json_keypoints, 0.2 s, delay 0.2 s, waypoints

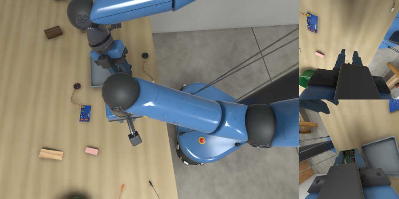R 567 6 95, -38 25 -89, 91 -5 -41, 34. L 541 154 92, 0 0 -100, -98 -20 0, 26. Camera 502 280 650, -5 -32 -95, -100 -4 7
{"right": {"points": [612.6, -23.9, 201.4, 542.0, 7.4, 105.7, 591.1, 4.7, 83.7]}, "left": {"points": [541.6, 153.8, 211.6, 518.9, 149.6, 91.6, 563.8, 158.6, 91.5]}}

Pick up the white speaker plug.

{"right": {"points": [631.8, -90.5, 188.2, 576.1, -15.4, 109.8, 608.7, -31.6, 83.8]}, "left": {"points": [518.8, 101.6, 197.6, 495.8, 97.3, 77.7, 540.9, 105.6, 77.5]}}
